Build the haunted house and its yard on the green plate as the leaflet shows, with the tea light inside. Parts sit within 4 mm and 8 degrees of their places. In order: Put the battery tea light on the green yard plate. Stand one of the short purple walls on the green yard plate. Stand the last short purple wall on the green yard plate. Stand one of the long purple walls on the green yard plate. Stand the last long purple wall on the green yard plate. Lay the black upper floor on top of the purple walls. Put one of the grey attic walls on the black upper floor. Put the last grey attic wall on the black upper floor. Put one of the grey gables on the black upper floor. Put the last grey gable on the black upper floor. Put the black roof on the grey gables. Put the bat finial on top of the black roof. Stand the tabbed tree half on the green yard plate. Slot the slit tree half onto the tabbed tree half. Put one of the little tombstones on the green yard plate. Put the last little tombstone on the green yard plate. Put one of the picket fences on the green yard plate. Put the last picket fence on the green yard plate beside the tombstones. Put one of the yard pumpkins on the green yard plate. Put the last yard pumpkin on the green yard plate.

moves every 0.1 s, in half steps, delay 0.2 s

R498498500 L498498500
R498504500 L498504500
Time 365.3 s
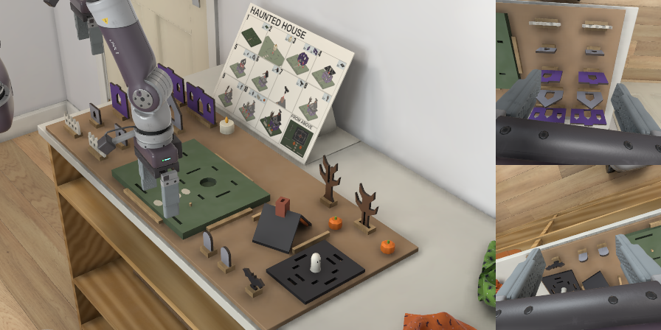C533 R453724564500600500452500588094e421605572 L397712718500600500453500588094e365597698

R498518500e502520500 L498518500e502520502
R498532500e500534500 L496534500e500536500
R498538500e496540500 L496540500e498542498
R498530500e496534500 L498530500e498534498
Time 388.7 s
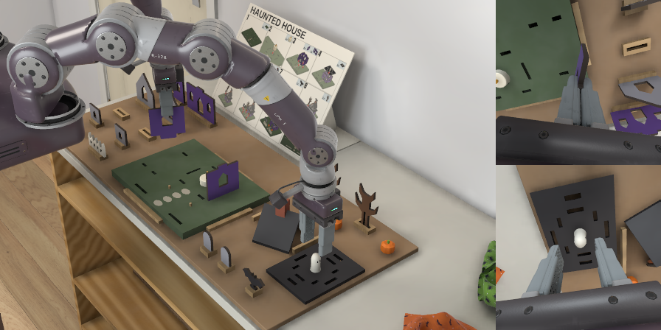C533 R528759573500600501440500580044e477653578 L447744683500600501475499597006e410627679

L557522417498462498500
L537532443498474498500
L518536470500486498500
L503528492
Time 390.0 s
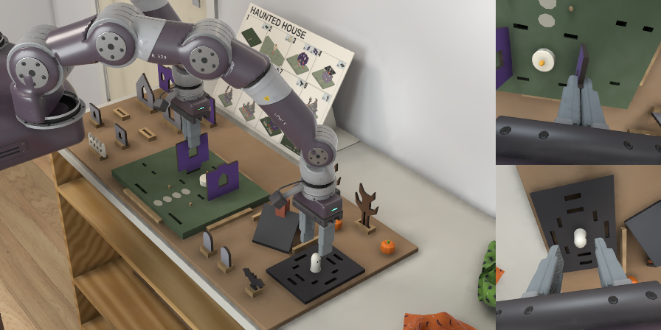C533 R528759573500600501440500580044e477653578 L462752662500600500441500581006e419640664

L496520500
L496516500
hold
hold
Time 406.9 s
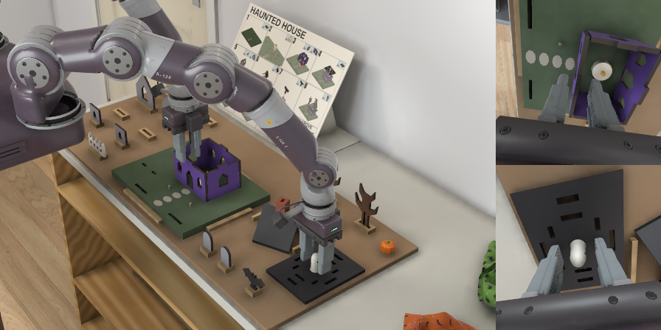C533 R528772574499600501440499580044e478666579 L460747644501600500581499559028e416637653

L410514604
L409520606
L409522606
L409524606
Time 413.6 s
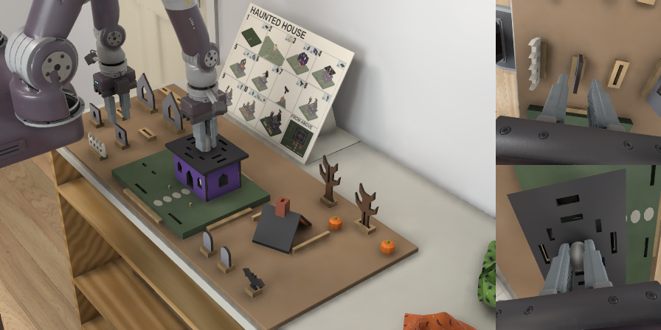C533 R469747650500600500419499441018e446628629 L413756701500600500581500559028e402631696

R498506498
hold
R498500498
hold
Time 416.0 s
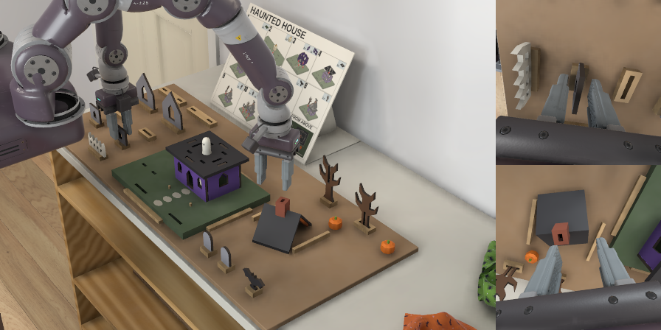C533 R509747609499600502410498544047e466634601 L413767701500600500581500559028e405642697

hold
R498498500
hold
hold
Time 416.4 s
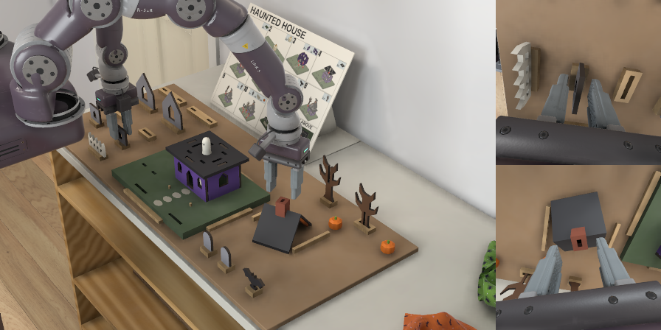C533 R512748606499600501413499549047e468637598 L413767701500600500581500559028e405642697

hold
hold
R496496500
hold
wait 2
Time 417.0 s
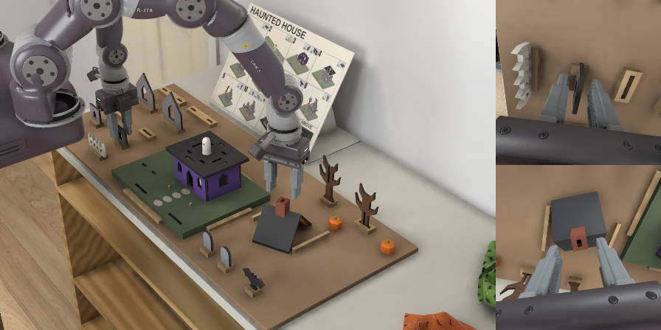C533 R512748606500600501413499549047e468637598 L413767701500600500581500559028e405642697

L498498500500500500472
hold
hold
hold
L498490500
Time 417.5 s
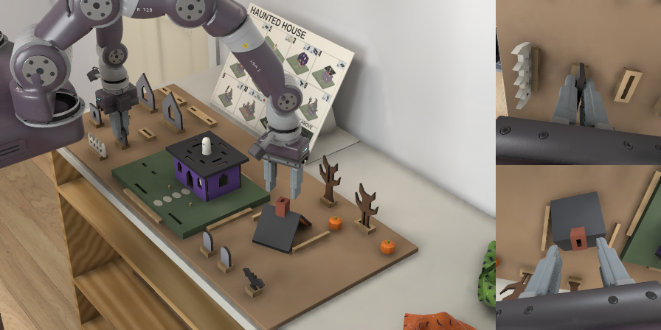C533 R512748606500600501413499549047e468637598 L413767701500600500581500559005e405642697

L498474500
L507452491500494500500
R496498500 L520432478500482500500
L543424460500470500500
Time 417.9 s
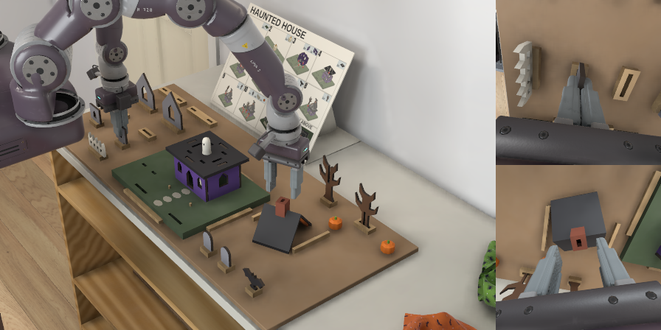C533 R512748606500600500413499549047e468637598 L413765701500600500581500559006e405639697

R498498500 L565428440500458500500
L580440425500446500500
L587448418498438500500
L589450418498434500500
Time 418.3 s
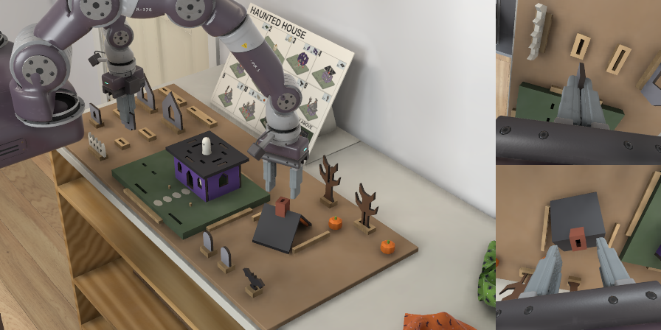C533 R512748606500600500413499549047e468637598 L421751693501600501568499573006e405627687

L587450418498432498500
L587446418498428498500
L586440421498428498500
L586438423498428500500
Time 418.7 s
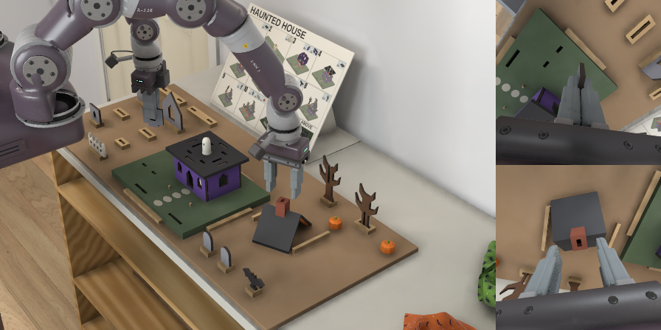C533 R512748606500600500413499549047e468637598 L440740677500600501528499596006e408622673

L586442421498432500500
L585464419498436498500
L585496417500442498500
L580532421500450498500
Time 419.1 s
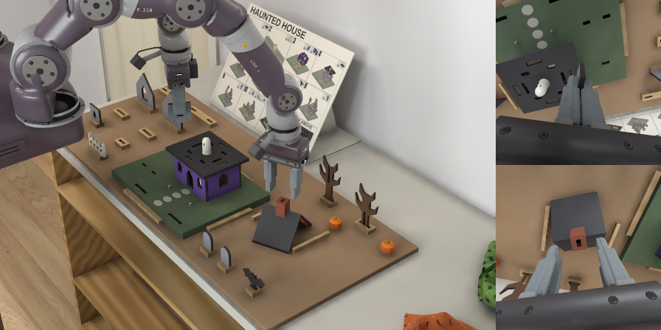C533 R512748606500600500413499549047e468637599 L457728660500600501478499598006e410621662

L569560432500462498500
L544568452498476496500
L520556476498488496500
L503534494
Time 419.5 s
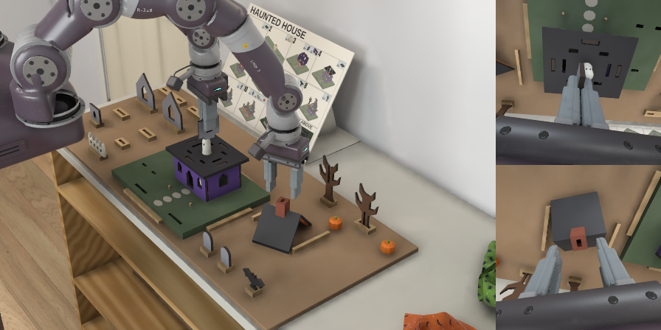C533 R512748606500600501413499549047e468637599 L474732644499600501445499584006e418636653

L498514500
L496504502
Le510498497
hold
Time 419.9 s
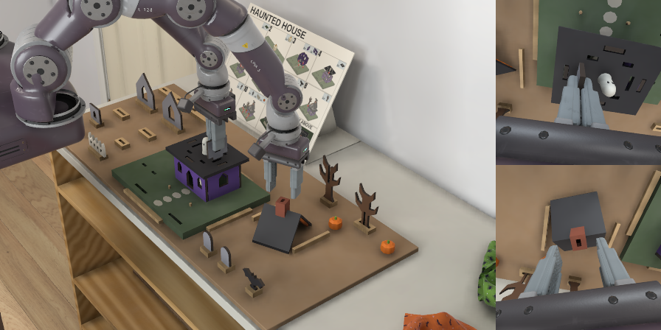C533 R512748606500600500413499549047e468637599 L477741641501600500441500581006e420644652

hold
L496498500
hold
hold
L496496498
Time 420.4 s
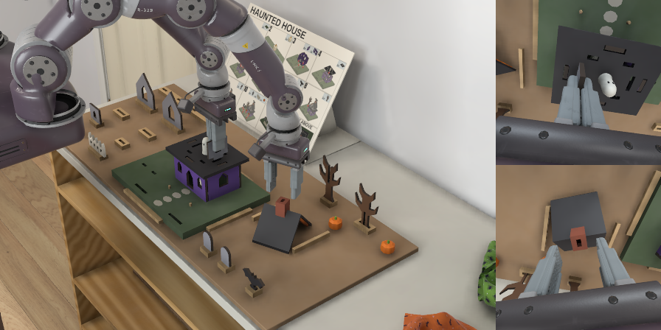C533 R512748606500600501413499549047e468637599 L477741641501600500441501581006e421644652

hold
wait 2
L496502502
L496506502
L496510500
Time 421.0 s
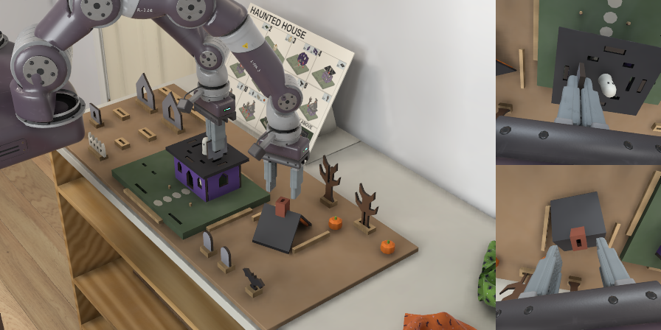C533 R512748606500600501413499549047e468637599 L477741641501600500441500581006e421644651

L496510500
L496510500
L496510500
L496508500
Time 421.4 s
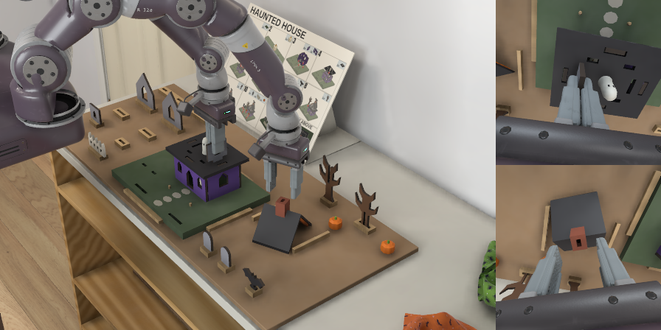C533 R512748606500600501413499549047e468637599 L477743641501600500441500581006e421645651

hold
hold
L498500500500500500522
hold
